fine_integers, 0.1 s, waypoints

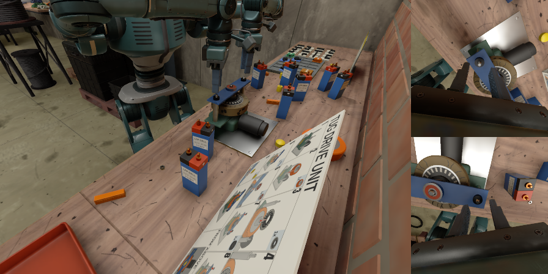R 362 60 1062, 0 0 -100, 66 -75 0, 38. L 302 247 1062, 0 -1 -100, 89 -46 0, 38. Base. Camera 789 -303 1315, -62 46 -64, 59 80 1
36169,5959,106203,-29374,-11130,-19,3813,30238,24655,106220,26811,16254,-50,3813,0,0,0

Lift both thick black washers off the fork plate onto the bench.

36183,5805,106122,-29323,-11127,-28,3813,30183,24628,106215,26810,16255,-48,3813,-65,5,1
